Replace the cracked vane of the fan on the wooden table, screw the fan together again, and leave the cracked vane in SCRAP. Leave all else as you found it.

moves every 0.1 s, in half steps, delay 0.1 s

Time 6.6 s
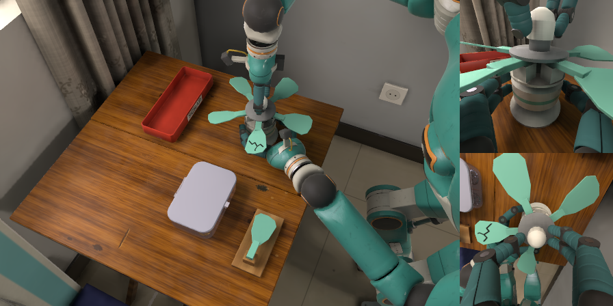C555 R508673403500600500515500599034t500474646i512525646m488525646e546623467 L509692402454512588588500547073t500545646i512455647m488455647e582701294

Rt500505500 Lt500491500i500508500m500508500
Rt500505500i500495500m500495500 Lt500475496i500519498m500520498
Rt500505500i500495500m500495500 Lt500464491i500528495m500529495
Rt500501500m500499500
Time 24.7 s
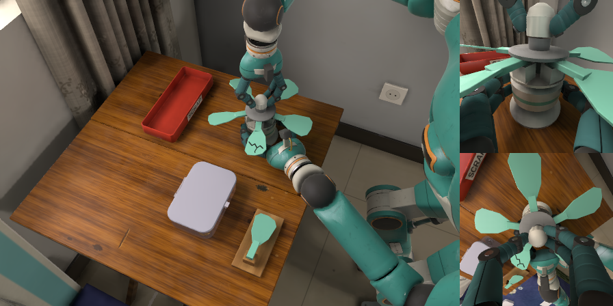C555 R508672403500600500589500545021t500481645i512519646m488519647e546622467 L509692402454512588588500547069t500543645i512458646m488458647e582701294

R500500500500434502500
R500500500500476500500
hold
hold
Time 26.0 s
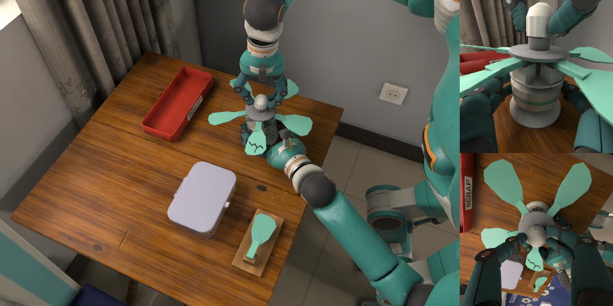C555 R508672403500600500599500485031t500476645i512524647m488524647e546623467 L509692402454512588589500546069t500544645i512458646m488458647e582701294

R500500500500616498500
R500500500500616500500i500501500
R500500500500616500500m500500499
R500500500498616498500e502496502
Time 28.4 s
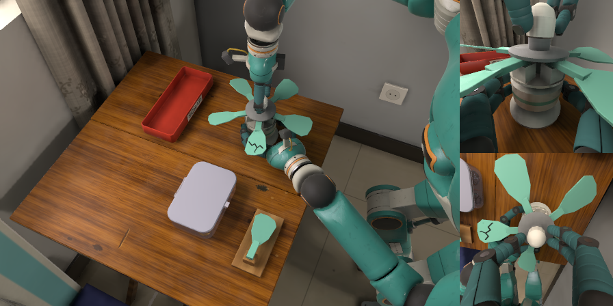C555 R508672403500600500516500599034t500474645i512525647m488525646e546622467 L509692402454512588589500547069t500544645i512458646m488458647e582701294

R500500498t500505500i500495500m500496500
R500500496i500495500
Rt500503500i500496500m500496500
R500500500500492500500t500501500i500499500m500500501
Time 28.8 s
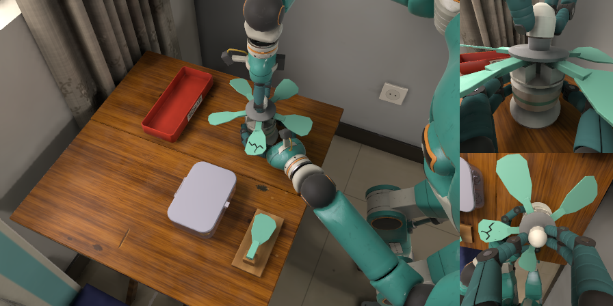C555 R508672402500600500515500599025t500479645i512521647m488522646e545622467 L509692402454512588589500547069t500544645i512458646m488458647e582701294

R502500500500452500500t500507498i500495498m500496499
R502500500500408502500t500514494i500489496m500490496
R502500500500388502500t500518492i500486495m500486495
R502498502500384502500t500515494i500488496m500488496
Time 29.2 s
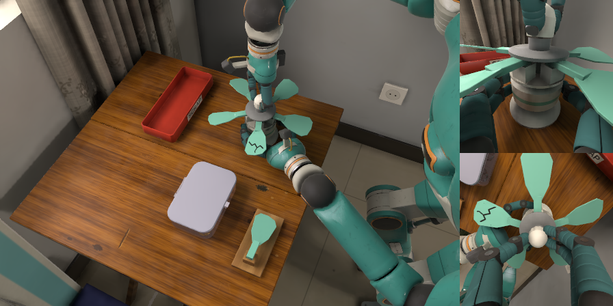C555 R509672402500600500469500595020t500482644i512518646m488520646e546623467 L509692402454512588589500547069t500544645i512458646m488458647e582701294

R500498502502382502500t500515494i500488496m500488496e500494500
R500498502502384500500
R500498502500384500500
R500498502500384500500
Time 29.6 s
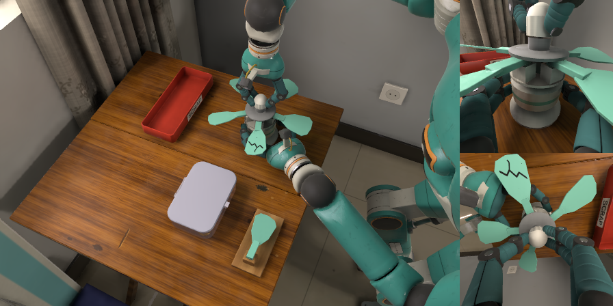C555 R509672403500600500407500536020t500482644i512518646m488520646e546622467 L509692402454512588588500547069t500544645i512458646m488458647e582701294

R500498502500384502500e502494504
R498498502500382502500t500514495i500489497m500489497
R498498502500382502500
R498498500500384500500i500490497m500490497
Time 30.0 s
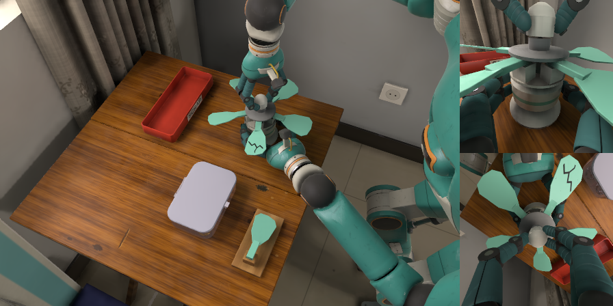C555 R509672403500600500413500451020t500482645i512518646m488520646e546622468 L509692402454512588588500547069t500544645i512458646m488458647e582702294

R498498500502384500500t500513495i500491497m500491497
R498498500502384502500t500511496i500492497m500492497e500494500
R498498500500384502500t500510497i500493498m500493498
R498500500500384502500t500509497
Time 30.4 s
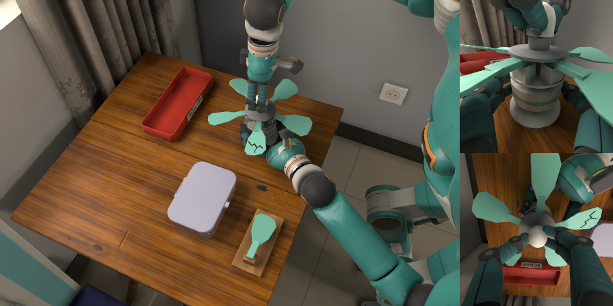C555 R509672403500600500483500402020t500482645i512518646m488520646e546622468 L508692402454512588588500547069t500543645i512458646m488458647e582701294

R498500498500384500500i500494498m500494498
R498498498500384500500t500508497
R498500498500382502500i500495498m500495498e498494498
R498500498500382502500t500507497
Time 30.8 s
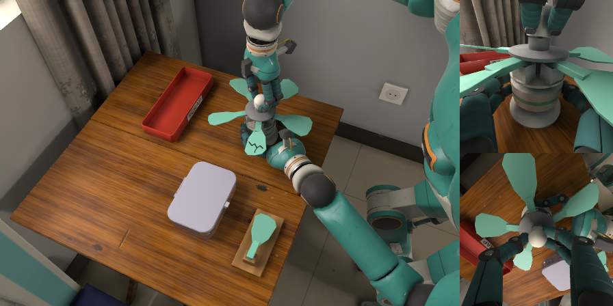C555 R508672403500600500565500424021t500481645i512518646m488520646e546623467 L509692402454512588588500547069t500543645i512458646m488458647e582701294

R500498498500384502500t500507498
R500500498500384502500t500508497i500493498m500493498
R500500498502384502500t500510497i500492498m500492498
R502498498502384502500e498496498
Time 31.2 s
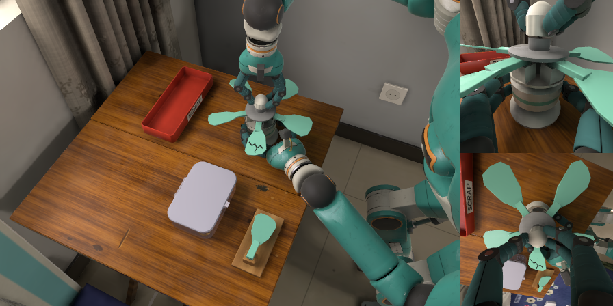C555 R508672403500600500600500502021t500481645i512518646m488520646e546622467 L509692402454512588588500547069t500544645i512458646m488458647e582701294

R502498498500384500500
R502500498500392500500
R500500498500432502500t500508497i500494498m500494498
Rt500506498i500495499m500495499
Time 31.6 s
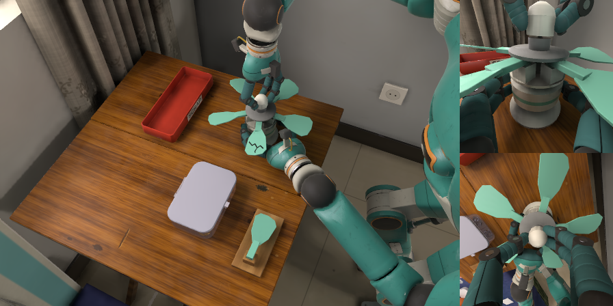C555 R508672403500600500568500574020t500482645i512518646m488520646e545622467 L509692402454512588588500547069t500544645i512458646m488458647e582701294

R500500500500496500500t500505498i500496499m500496499
hold
Rt500504499i500496499m500496499
Rt500503499i500497499m500497499
Rt500501500i500499500m500499500
R500500500500508500500t500499500i500501500m500501500
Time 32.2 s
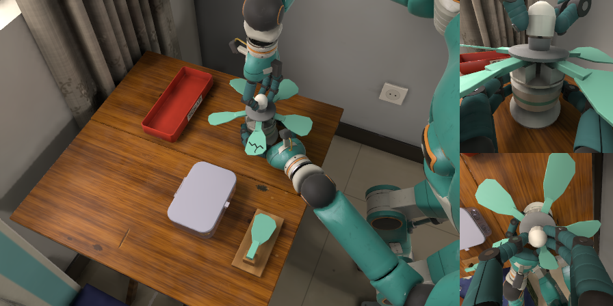C555 R508672403500600500564500577022t500481645i512519647m488520646e545622467 L509692402454512588588500547069t500544645i512458646m488458647e582701294

R500498500500548500500t500498500i500502500m500502500
R502498502500590500500t500497500i500504500m500503500e502496502
R502498502498610498500t500496500i500505500m500504500
R502498502498612498500m500502500
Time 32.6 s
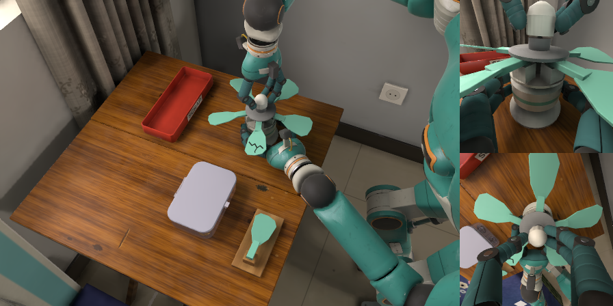C555 R508672403500600500587500550026t500478646i512521647m488523647e546622467 L509692402454512588589500546069t500544645i512458646m488458647e582701294

R500500502500612498500t500497500e500496500
R500500500500612500500
R500500500500612500500
R500500500500614498500
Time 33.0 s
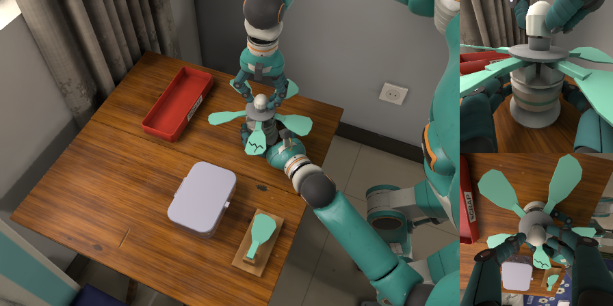C555 R508672403500600500595500467033t500475646i512525647m488525647e546622467 L509692402454512588589500546069t500544645i512458646m488458647e582701294

R500500500500614498500
R500500500498612498500e500494500
R500500500498612500500
R500498500500614500500
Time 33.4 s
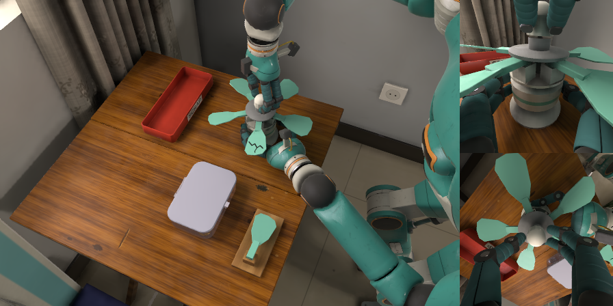C555 R508672403500600500537500407033t500474646i512525647m488525647e546622467 L509692402454512588589500547069t500544645i512458646m488458647e582701294

R500500500500614498500
R500500500500612498500
R500500500500612498500
R500500500498612500500e502496502
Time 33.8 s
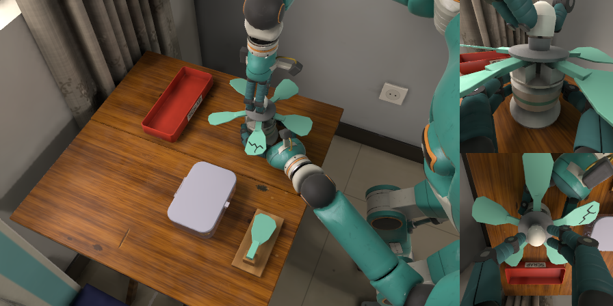C555 R508671403500600500454500411033t500474646i512525647m488525647e546622467 L509692402454512588589500547069t500544645i512458646m488458647e582701294

R500500500498612500500
R500500500500612498500
R500502500500614498500
R500500500500614500500e500496500
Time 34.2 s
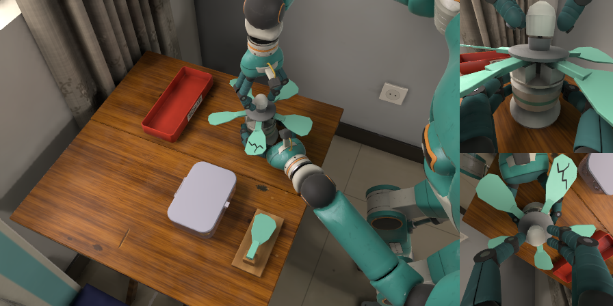C555 R508672403500600500403500476033t500474646i512525647m488525647e546622467 L509692402454512588589500547069t500544645i512458646m488458647e582701294

R500500500500612500500
R500500500498612500500
R500500500498612498500
R500498500500612498500
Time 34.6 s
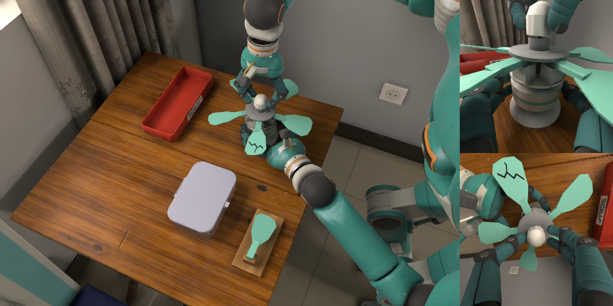C555 R508672403500600500419500558033t500474646i512525647m488525647e546622467 L509692402454512588589500547069t500544645i512458646m488458647e582701294

R500500500500614498500e498494498
R500500500500606500500
R500500500500566500500
hold
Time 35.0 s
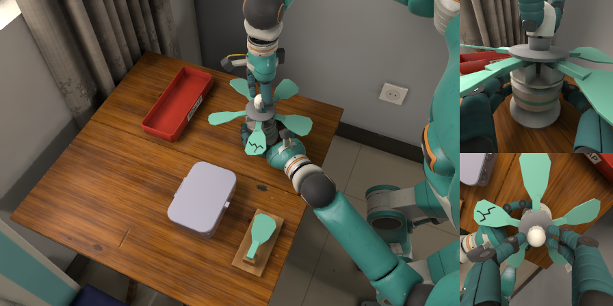C555 R508672403500600500489500599033t500474646i512525647m488525647e546622467 L509692402454512588589500547069t500544645i512458646m488458647e582701294

hold
hold
R502500498500500500500t500506500i500495500m500495500
hold
R500500498t500506500i500495500m500495500
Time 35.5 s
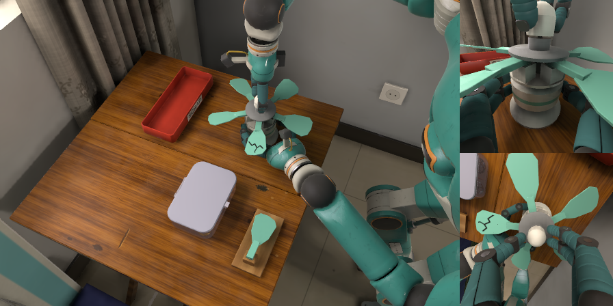C555 R509672403500600500499500600031t500475646i512524647m488524647e546622467 L509692402454512588589500547069t500544645i512458646m488458647e582701294

R500500498500492500500t500505500i500494500m500495500
R500500500500452500500t500507497i500495498m500495498
R502500500500410502500t500519491i500486494m500485494
R502500500500392502500t500528485i500479490m500478490
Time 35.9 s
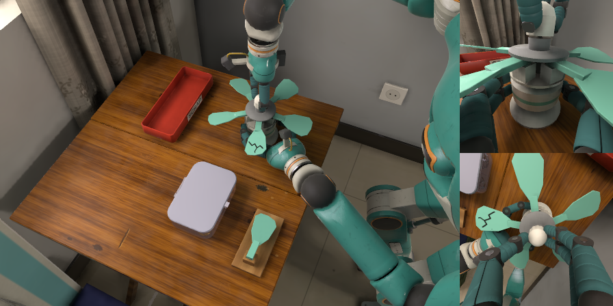C555 R509672403500600500483500599022t500480646i512519647m488520647e545622467 L509692402454512588589500547069t500544645i512458646m488458647e582701294

R500498502500388502500t500525487i500481492m500480492
R500496502500386500500t500520491i500485494m500484494e502492504
R500496502500386500500i500485495
R500498500500388502500
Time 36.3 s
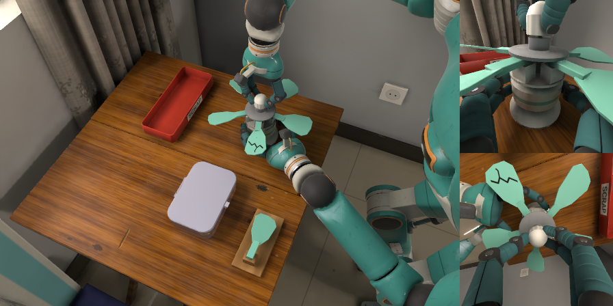C555 R509672403500600500415500553019t500482644i512518646m488518646e546622467 L509692402454512588588500547069t500544645i512458646m488458647e582701294

R500498502500388502500
R500496502500388500500
R500496502502388500500e500494500
R498498500502386502500
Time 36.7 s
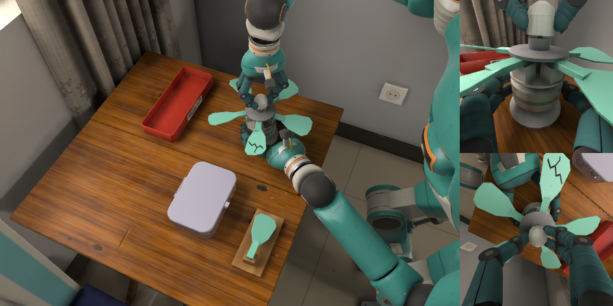C555 R509672403500600500404500471019t500482645i512518646m488518646e546622468 L509692402454512588588500547069t500544645i512458646m488458647e582701294

R498498500500386502500
R498498500500386500500
R498498500500388500500
R498496500502388502500t500519492e498494498
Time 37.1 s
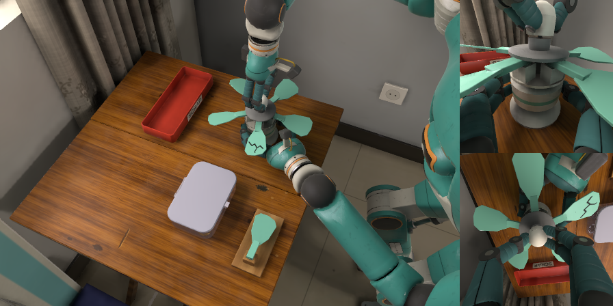C555 R509672403500600500459500409019t500482645i512518646m488518646e546622468 L509692402454512588588500547069t500543645i512458646m488458647e582701294

R498498500502386502500
R498498498500386502500m500485495
R500498498500388500500
R500500498502388500500t500522490i500483493m500483493e498496498
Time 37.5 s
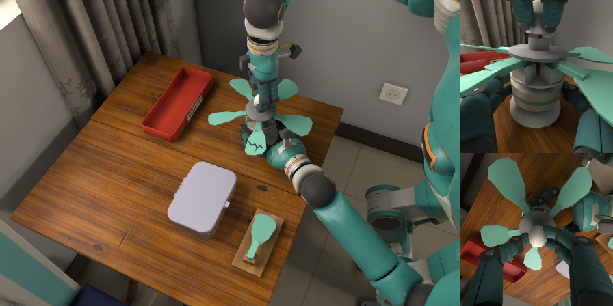C555 R508671403500600500543500409019t500482645i512518646m488518646e546622468 L509692402454512588588500547069t500543645i512458646m488458647e582701294

R500500498502386502500t500524488i500481492m500481492
R500500498500386502500t500526487i500479492m500479492
R500502500500388500500
R500500500502388500500i500479491m500479491
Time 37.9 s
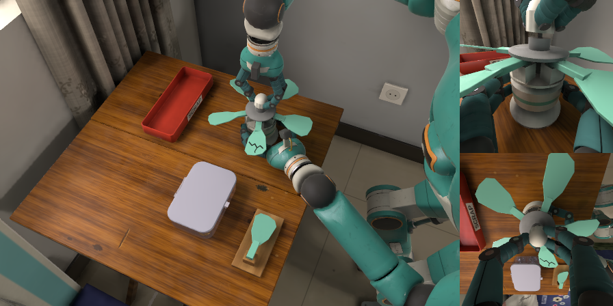C555 R508671403500600500596500473018t500483644i512518646m488518646e546622467 L509692402454512588589500547069t500544645i512458646m488458647e582701294

R500498498502388502500e498496498
R500496498500388502500
R502494500500394500500t500524488i500480492m500480492
R502496500500434500500
